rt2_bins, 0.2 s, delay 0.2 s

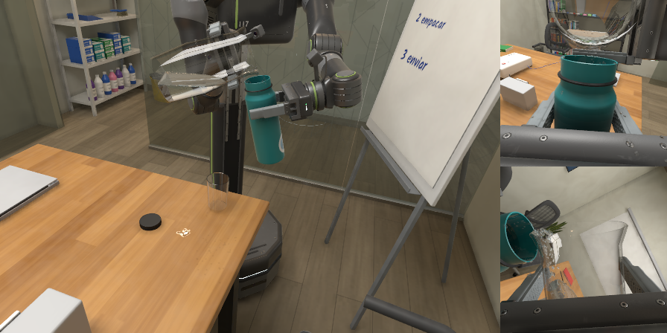R 543 -297 504, 92 -39 0, -14 -32 94, 99. L 561 -231 401, -37 -90 -24, -92 38 -1, 67. Camera 1181 -563 665, -76 41 -51, 44 90 6

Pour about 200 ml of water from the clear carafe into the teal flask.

0 121 117 127 140 119 120 49 128 128 128 128 128 128 124
